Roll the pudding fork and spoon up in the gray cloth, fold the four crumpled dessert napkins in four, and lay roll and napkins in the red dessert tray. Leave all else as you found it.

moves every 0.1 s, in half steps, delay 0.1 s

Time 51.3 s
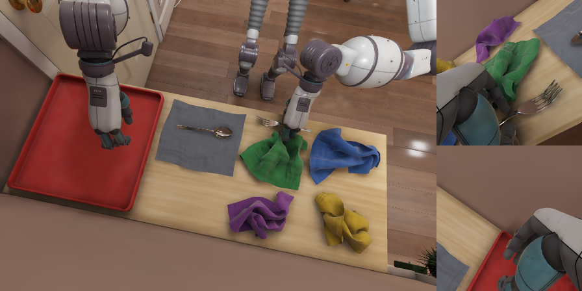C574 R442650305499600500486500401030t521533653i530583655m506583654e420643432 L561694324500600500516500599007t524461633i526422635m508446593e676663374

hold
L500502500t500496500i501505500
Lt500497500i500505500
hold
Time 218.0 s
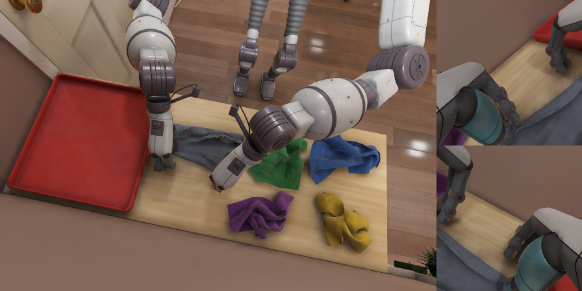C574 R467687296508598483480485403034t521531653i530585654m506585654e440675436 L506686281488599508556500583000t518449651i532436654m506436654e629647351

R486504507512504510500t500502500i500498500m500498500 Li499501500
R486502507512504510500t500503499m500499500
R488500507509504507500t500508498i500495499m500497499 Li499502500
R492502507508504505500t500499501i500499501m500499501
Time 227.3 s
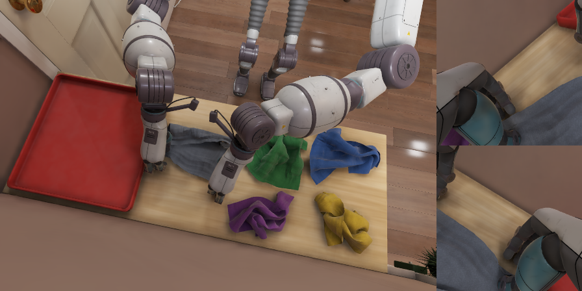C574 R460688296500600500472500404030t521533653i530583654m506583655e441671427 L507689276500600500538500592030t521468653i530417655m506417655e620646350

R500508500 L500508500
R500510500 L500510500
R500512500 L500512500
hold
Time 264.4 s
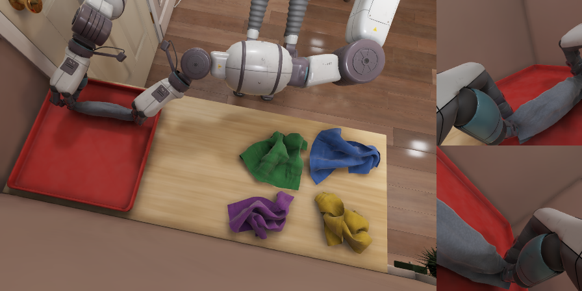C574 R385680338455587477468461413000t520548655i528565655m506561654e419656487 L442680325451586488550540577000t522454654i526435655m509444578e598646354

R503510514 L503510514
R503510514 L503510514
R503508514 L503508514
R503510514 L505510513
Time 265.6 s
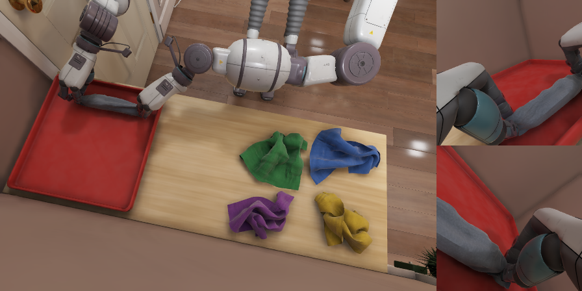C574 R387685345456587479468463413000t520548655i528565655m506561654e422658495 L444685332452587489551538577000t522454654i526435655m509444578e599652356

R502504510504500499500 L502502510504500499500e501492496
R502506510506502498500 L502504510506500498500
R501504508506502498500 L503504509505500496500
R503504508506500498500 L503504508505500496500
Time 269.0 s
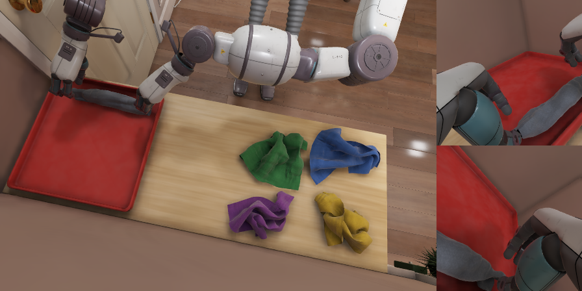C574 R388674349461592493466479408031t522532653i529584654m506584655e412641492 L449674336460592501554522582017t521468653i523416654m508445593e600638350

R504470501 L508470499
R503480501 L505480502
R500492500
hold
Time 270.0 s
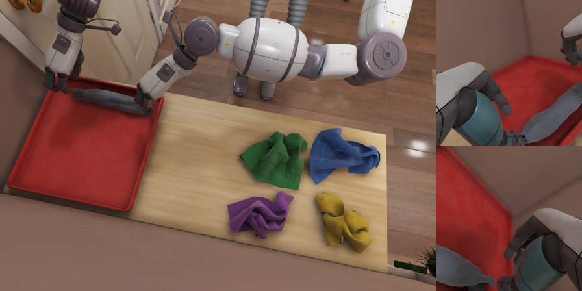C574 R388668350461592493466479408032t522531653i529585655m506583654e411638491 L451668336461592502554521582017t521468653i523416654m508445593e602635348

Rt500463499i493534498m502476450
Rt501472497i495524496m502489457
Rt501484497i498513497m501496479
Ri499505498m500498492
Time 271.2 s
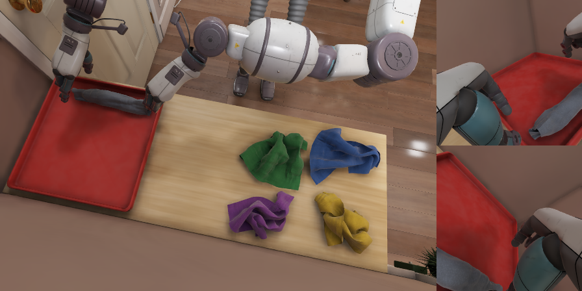C574 R396666347464593493468480407067t522498653i522617655m508554593e410637489 L459666332463593501552520583017t521468653i523416654m508445593e608632346

R563486479501496491500t500510500i500489500 L564488472500496494500e553484489
R566488478501496491500t500510500i500489500 L569488473500496494500e553482489
R568486475501496491500t500510500i500489500 L571486468499494492500e559482491
R572488476501494491500t500509500i500489500 L574486469499494492500e559482493
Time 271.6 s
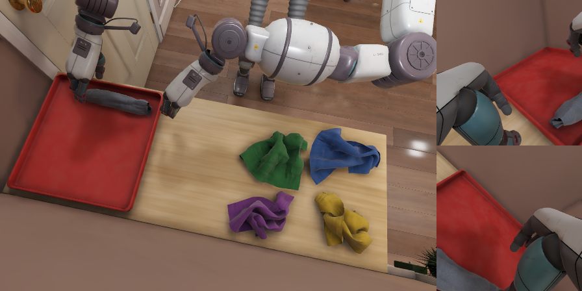C574 R409664343469595493469483406048t521511654i521604655m508554593e409635483 L472664327466594500551518584017t521468653i523416654m508445593e619630344

R571486474501494491500t500509500i501489500 L574488469499494492500e559478493
R574488475503494490500t500509500i501489500 L575488466500494494500e560478495
R575488472503494490500t500509500i501493500 L575488466500494494500e561478497
R575490472501496491500t500510500i500495500 L575488466499496492500e559478500
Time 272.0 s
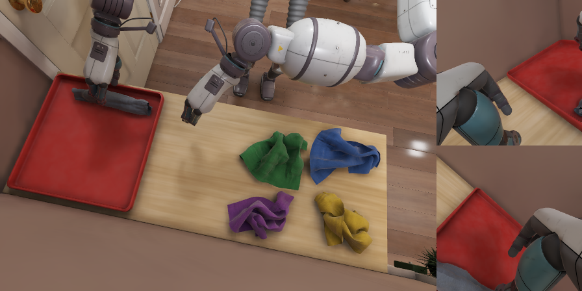C574 R424662338475596493472486405030t521522654i522591655m508554593e410639474 L487661321471596497548517586017t521468653i523416654m508445593e631626342

R576492474501496491500t500500499 L573492467499496492500e558480502
R574492475502496493500t501508498i501488498m500500498 L571492468499494492500e556482503
R569494475502494493500t500501500i500497500m501500500 L569494468500494494500e553484504
R569498475502494493500t500503500m500500501 L567496469500494494500e551486505
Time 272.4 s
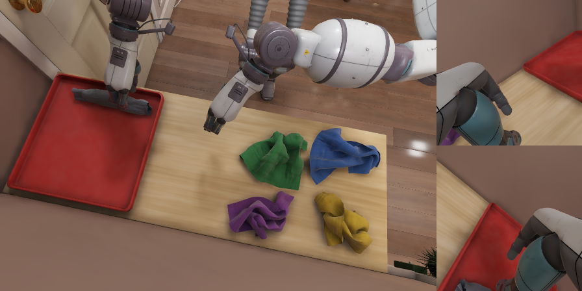C574 R441660332481598493475488404017t522530652i523582654m508554592e414647460 L504659313476597495545515588017t521468653i523416654m508445593e646621343

R569498475501496491500i500501500m500500501 L564498466500494494500e549484506
R571502474503496490500t501511498i502489498m500500497 L565502468502496493500e545486507
R573504473504496492500t500501500i500501500m499500500 L564502466502496493500e546486509
R577506472502496493500m500500501 L568504464502494493500e547488511
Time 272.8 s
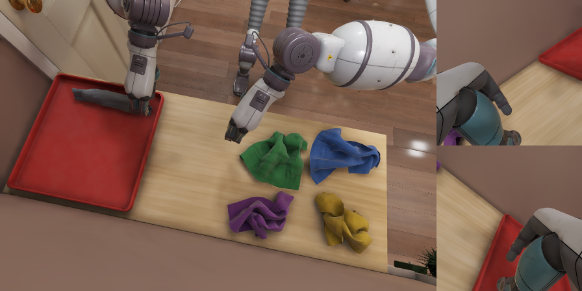C574 R454659327486599494477491403014t522532653i523580654m509554592e418652451 L516659307480598495543513589017t521468653i523416654m508445593e653619344

R581506470501496491500 L569506462501494491500e545488511
R582508468503496490500 L571508461501494491500e545490511
R582508468503496490500 L570508459502494493500e543488512
R584510467501496491500 L572510459502492493500e543490514
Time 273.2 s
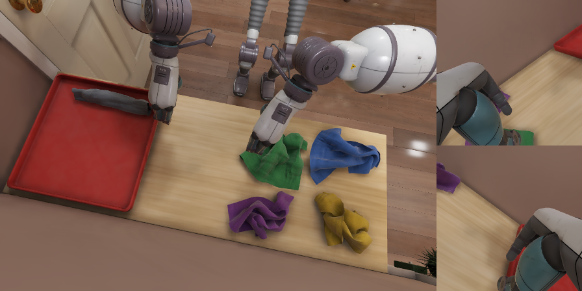C574 R470660321492600495479493402016t521532653i523583655m509554593e426659439 L530660300485599495540510591017t521468653i523416654m508445593e663617346

R584508467501496491500 L570506459502492493500e539488513
R585510469502496493500 L569508462504494492500e536490512
R583512470502496493500 L567510461504494492500e534490511
R578510469501496491500 L565510461504494492500e532490512
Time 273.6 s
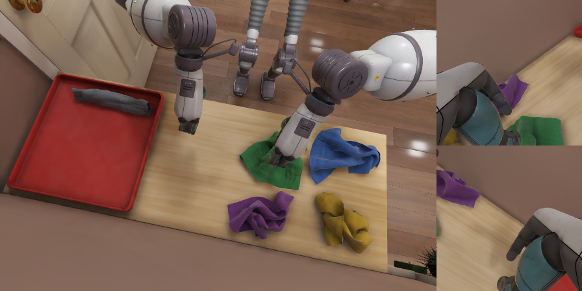C574 R487663315498600496482496402016t521532653i523584655m509554593e436664427 L545662292490599496536507593017t521468653i523416654m508445593e671615349

R574510471501496491500 L561510463502494493500
R571510472502498493500 L558510466502494493500
R568512475502498493500 L555510469502494493500
R561508475502498493500 L550508469502494495500
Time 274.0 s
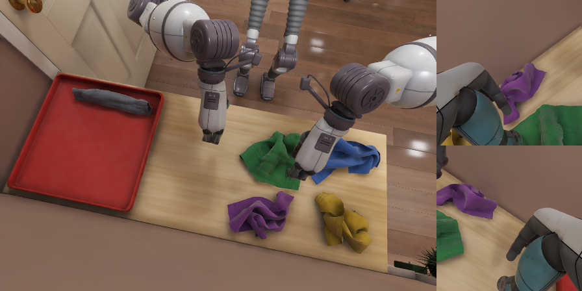C574 R503665309503600498484498401016t521532653i523584655m509554593e445668417 L557664285495600498532504595017t521468653i523416654m508445593e677614351

R554508478501496496500 L544508473502496495500e517490506
R549506482501496496500 L539506477502496495500
R539506486501498496500 L534504481
R531504486 L527504486501498497500
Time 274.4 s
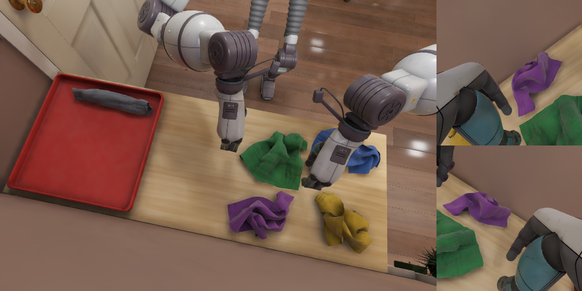C574 R515667305507600499486500401016t521532653i523584655m509554593e453670410 L567666279499600499529501596017t521468653i523416654m508445593e681612353

R519502493499500498500
L505500496
R498500501
hold
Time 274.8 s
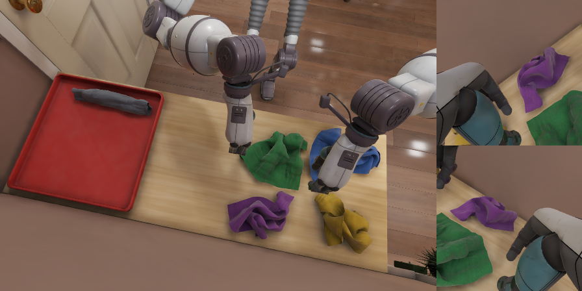C574 R519667303508600499486500401016t521532653i523584655m509554593e456671408 L571666277500600500528500596017t521468653i523416654m508445593e682612354

hold
L497510497500498500500t500497500i500502500
L494520496500496500500t500496500
L489528493500494500500t501488498i501509498m500500497
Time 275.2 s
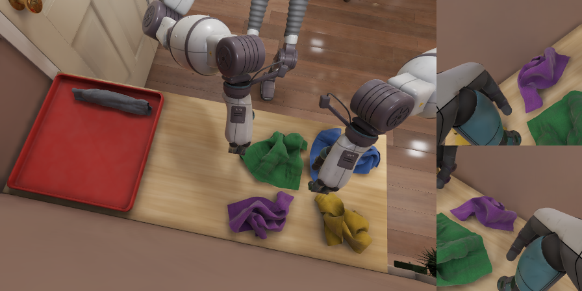C574 R519667303508600499486500401016t521532653i523584655m509554593e456671408 L571666277500600500528500596017t521468653i523416654m508445593e682612353

L486532492500494500500t500499500i500501500m500501500
L486534492500494500500t501496499i501504499m500500499
L488536491498494501500t500505501i500497501m500500502e483510494
L488536491498494501500e483514495
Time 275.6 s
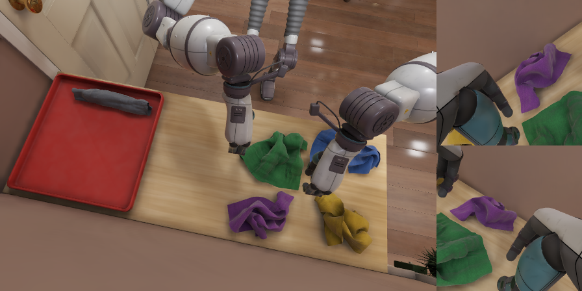C574 R519667303508600499486500401016t521532653i523584655m509554593e456671408 L568673275500600500524500597008t521462653i523420654m508446592e678616352

L489534493500494500500i499498501m500500501e481514494
L492532495500496500500
L494528496
L497526497500498500500
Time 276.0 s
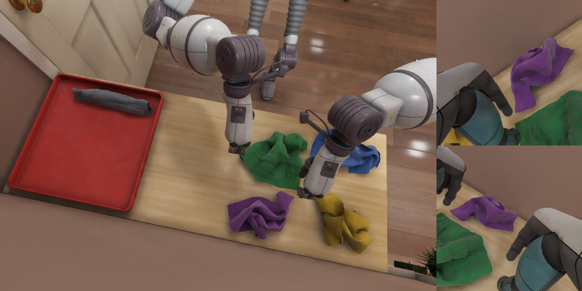C574 R519667303508600499486500401016t521532653i523584655m509554593e456671408 L566680274500600500520500598012t522465653i523418655m508446593e675619351

L497522499
L498520501
L500520500
L499518498
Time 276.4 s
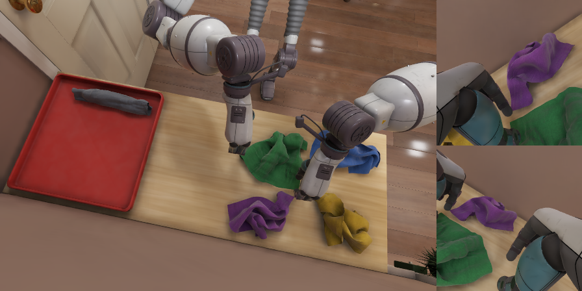C574 R519667303508600499486500401016t521532653i523584655m509554593e456671408 L566684274500600500519500598012t522465653i523418655m508446593e674621352

L499516498
L500512500
L500510500
L500506500
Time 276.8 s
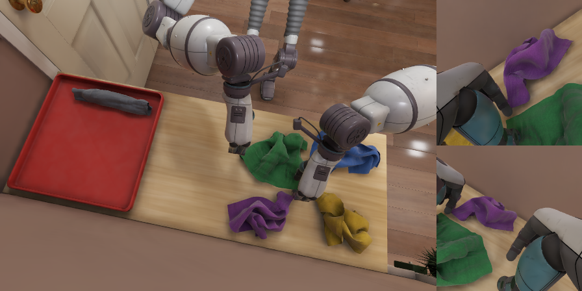C574 R519667303508600499486500401016t521532653i523584655m509554593e456671408 L565688273500600500519500598012t522465653i523418655m508446593e673623352

hold
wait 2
L500502500
L500504500
L500508500
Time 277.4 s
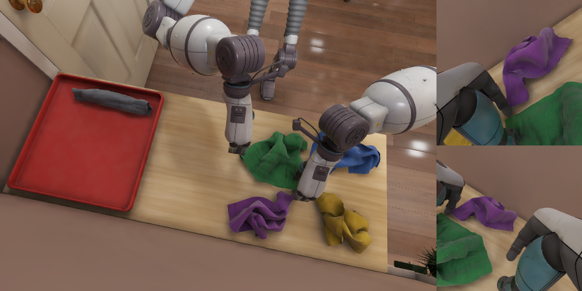C574 R519667303508600499486500401016t521532653i523584655m509554593e456671408 L565689273500600500519500598012t522465653i523418655m508446593e673624352

hold
L501508502
hold
L500510500
hold
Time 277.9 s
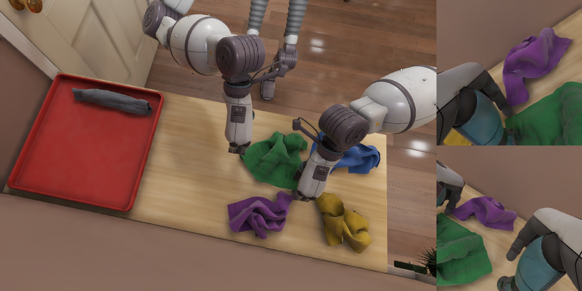C574 R519667303508600499486500401016t521532653i523584655m509554593e456671408 L565689273500600499519501598012t521465653i523419655m508446593e673624352

hold
L501508502
hold
Lt500501500
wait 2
L500508500500500500500
hold
L500510500499500498500
hold
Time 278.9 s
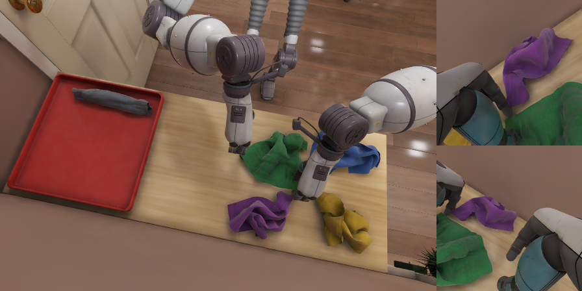C574 R519667303508600499486500401016t521532653i523584655m509554593e456671408 L565689273500600499519501598013t521465653i523419655m508446593e674624352

L500510500500500500500i500500501
L502508499
hold
hold
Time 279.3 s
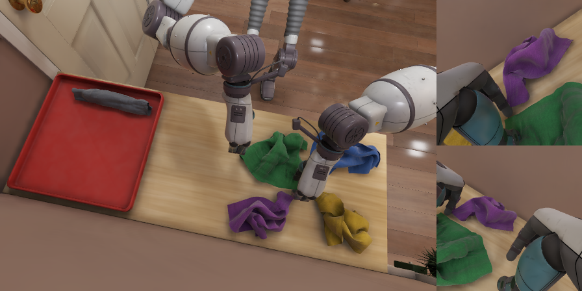C574 R519667303508600499486500401016t521532653i523584655m509554593e456671408 L565689273500600498519502598013t521466653i523419655m508446593e674624352

L500510500
Lt500499500
hold
Li500498499
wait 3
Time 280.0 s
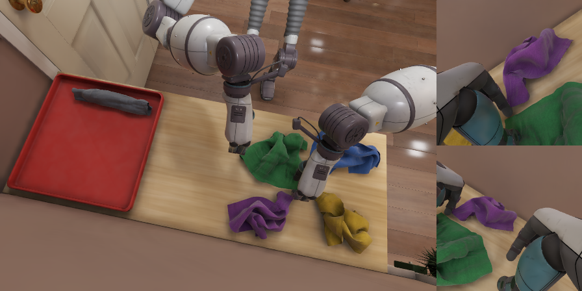C574 R519667303508600499486500401016t521532653i523584655m509554593e456671408 L565689273500600498519502598012t521465653i523419655m508446593e674624352

L500508500497500499500t500499500
Lt501494499i501505499m500500498
Lt501488497i501511497m500501496
Lt502485496i502514496
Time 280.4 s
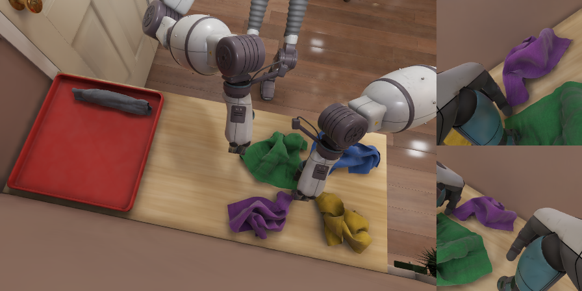C574 R519667303508600499486500401016t521532653i523584655m509554593e456671408 L565689274500600498519502598012t521464653i523419654m508446593e674624352

L501508497t500505501i499496501m500500502
Lt499512503m500500503
L502506499t499516504i498490503
Lt499514503i499494502m500499501
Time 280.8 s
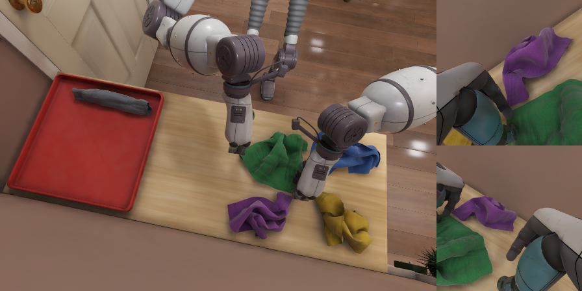C574 R519667303508600499486500401016t521532653i523584655m509554593e456671408 L565689273500600498519502598003t522458651i524423653m508446592e674624352

Lt499512502
Lt499511502i500499501
Lt500510502
Lt500509501
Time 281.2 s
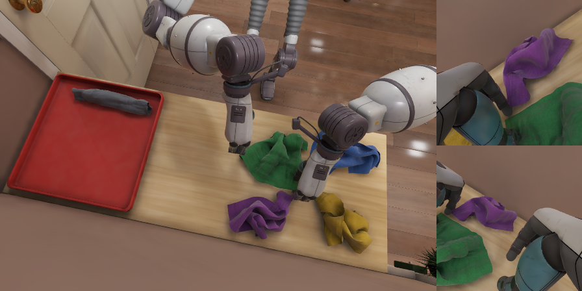C574 R519667303508600499486500401016t521532653i523584655m509554593e456671408 L566689273500600498519502598013t521465653i523418655m509446593e674624352

Li500501499
L501512502502500499500
L501510502t500505501
hold
Lt500504501
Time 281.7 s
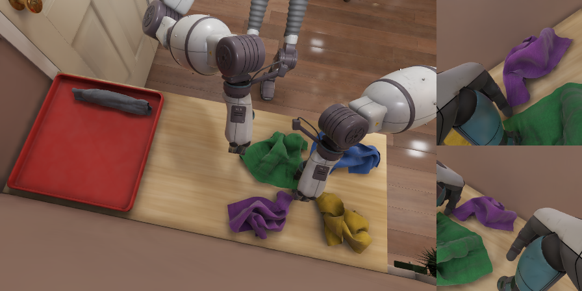C574 R519667303508600499486500401016t521532653i523584655m509554593e456671408 L566689273500600499519501598016t521468653i523419655m508445593e673624352

Lt500503501
hold
Lt501502500
Lt501502500
Lt501501500
L500508500
Lt501500500
hold
Lt501499500
hold
Lt501498501
L500510500
Lt502497500
hold
L501510497
hold
L501508497t502497499
hold
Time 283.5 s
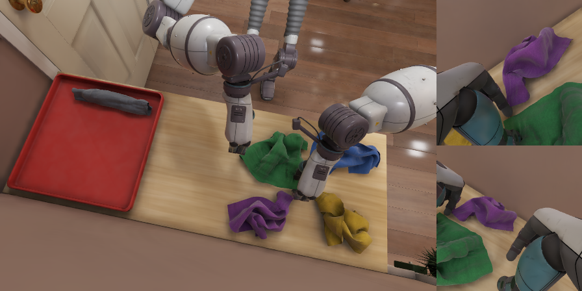C574 R519667303508600499486500401016t521532653i523584655m509554593e456671408 L566689274500600499519501598014t521467654i523419654m508445593e673624352

hold
hold
L500508500i500499501
hold
Lt500500501i499498501
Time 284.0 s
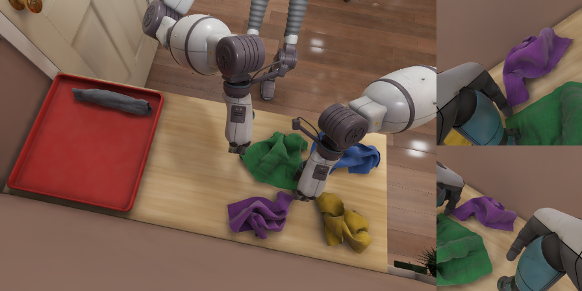C574 R519667303508600499486500401016t521532653i523584655m509554593e456671408 L566689273500600499519501598011t522464653i523420655m508445593e674624352

L500510500
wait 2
Lt499502500i499497500
hold
L502508499t499503500
L502508499
hold
Lt499503500
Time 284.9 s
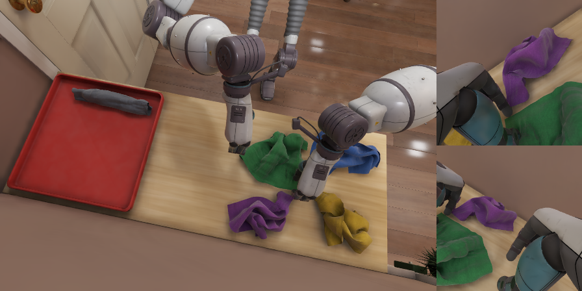C574 R519667303508600499486500401016t521532653i523584655m509554593e456671408 L565689274500600498519502598012t522464653i523418655m509445593e674624352

L502510499t499503501
hold
Lt499503501
hold
hold
L502508499500500500500
hold
L502510499t499504500
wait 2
L500508500
hold
L500510500
Lt500502501
hold
L502508499
Lt500502501
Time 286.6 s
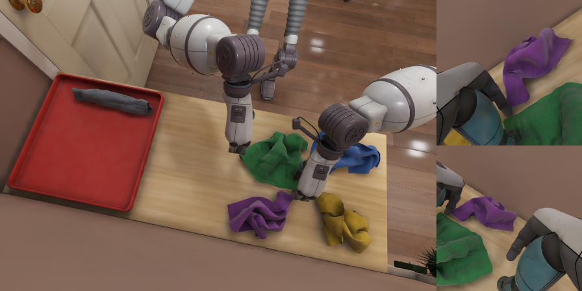C574 R519667303508600499486500401016t521532653i523584655m509554593e456671408 L565689274500600499519501598014t521466653i523418655m509445593e674625352

hold
L500510500i500499500
Lt500501500
hold
L502508499
Lt501501500i500501500
hold
L502510499
Li500501500
Lt501500500
hold
L500508500i500502500
hold
Lt501499500
hold
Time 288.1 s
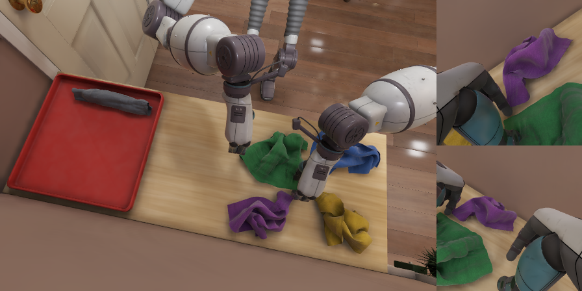C574 R519667303508600499486500401016t521532653i523584655m509554593e456671408 L565689273500600498519502598014t521466653i523418655m509445593e674625352

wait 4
Lt501498501
hold
hold
Lt501499500
L501510497i500499500
Lt501500499
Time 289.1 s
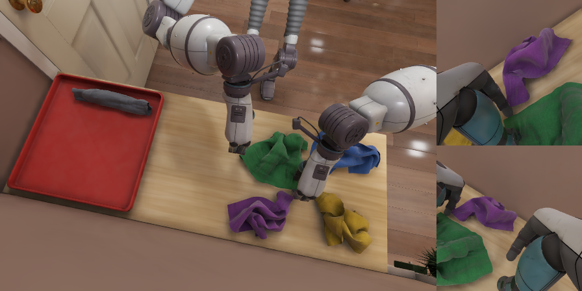C574 R519667303508600499486500401016t521532653i523584655m509554593e456671408 L565689274500600499519501598012t521465654i523419655m509445593e674624352

hold
hold
L500508500
hold
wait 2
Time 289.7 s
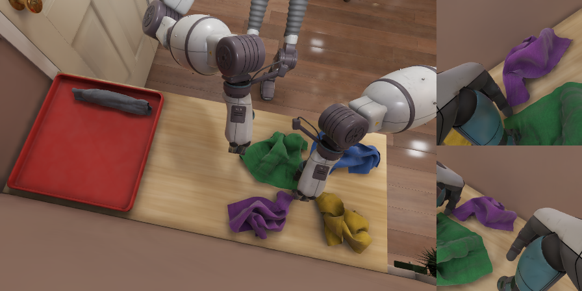C574 R519667303508600499486500401016t521532653i523584655m509554593e456671408 L565689274500600499519501598012t522465653i523419655m509445593e674625352

Lt501500500
Li499498500
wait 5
Lt501501501
hold
Li499498501
hold
hold
L500502500t500503500i499498500
L502504499
hold
hold
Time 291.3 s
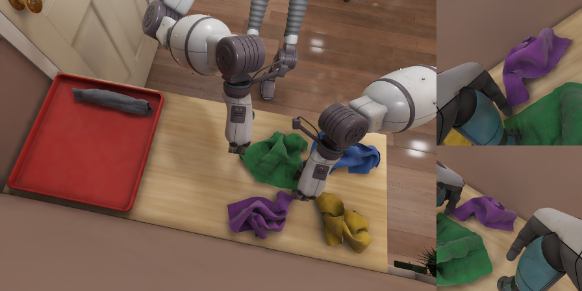C574 R519667303508600499486500401016t521532653i523584655m509554593e456671408 L565689274500600499519501598015t522467653i523418655m509445593e674625352

Li499498500
hold
Li500498500
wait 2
Lt499497500i500504500
Lt499495500i500505500
hold
Lt500495500i501506500
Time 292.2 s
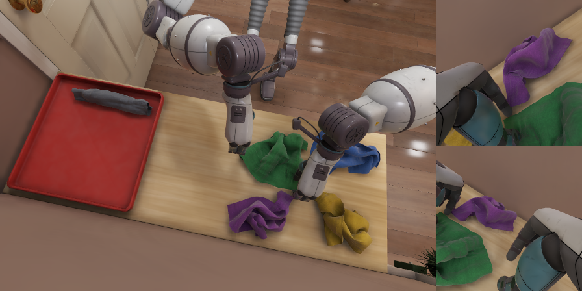C574 R519667303508600499486500401016t521532653i523584655m509554593e456671408 L566689273500600499519501598010t521463653i523420655m509445593e674625352

L500504500t500495500i501506500
Lt500495500i501506500
Lt500495500i501507500
Lt500495500i501507500
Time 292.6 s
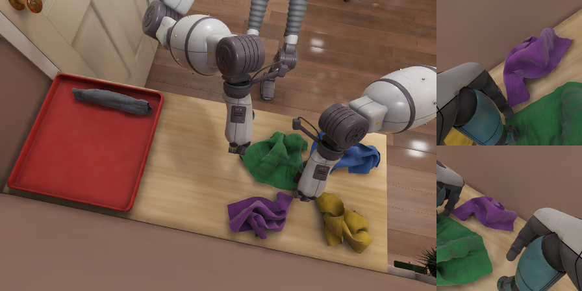C574 R519667303508600499486500401016t521532653i523584655m509554593e456671408 L566689273500600498519502598003t521458653i524424656m509445593e674625352

Lt500495500i501508500
Lt500495500i501509499
Lt500495499i501510498
Lt500495500i501509498
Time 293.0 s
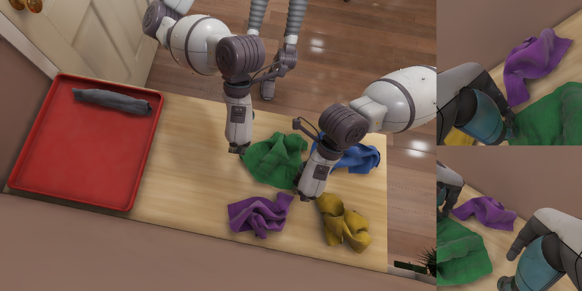C574 R519667303508600499486500401016t521532653i523584655m509554593e456671408 L566689273500600498519502598000t521453654i524431656m508445593e674625352

Lt500495500
hold
Lt500494500
Lt501489496i502512496m500500498
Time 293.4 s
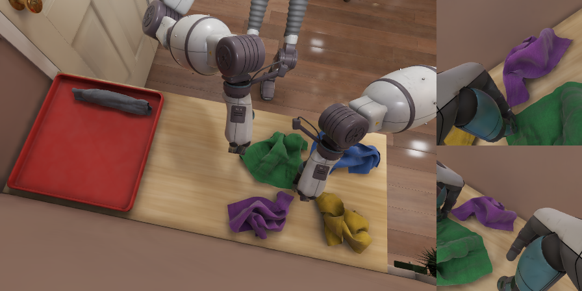C574 R519667303508600499486500401016t521532653i523584655m509554593e456671408 L565689274500600499519501598000t521450654i525434655m508445593e674625352

Lt503479492i504521492m500501496
Lt504471487i506530487
Li504529487m500500496
Lm500500496
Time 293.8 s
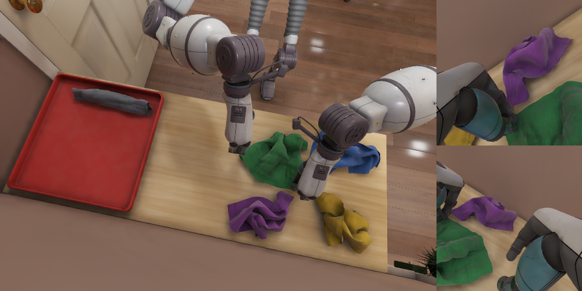C574 R519667303508600499486500401016t521532653i523584655m509554593e456671408 L566689274500600499519501598000t521448654i528436655m509446590e674625352

Lm500500496
Lm500500496
Lm500500496
Lm500500496
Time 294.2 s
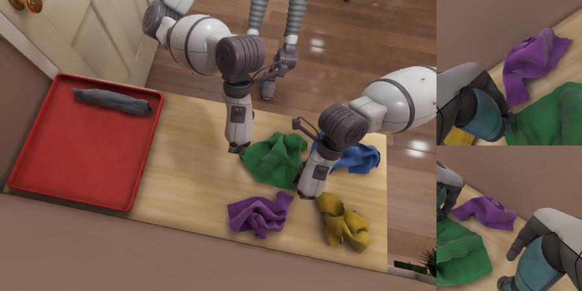C574 R519667303508600499486500401016t521532653i523584655m509554593e456671408 L565689274500600499519501598000t520449654i526437655m509446585e674625352

Lm500500496
hold
Lm500499498
Lm500499498
Lm500499498
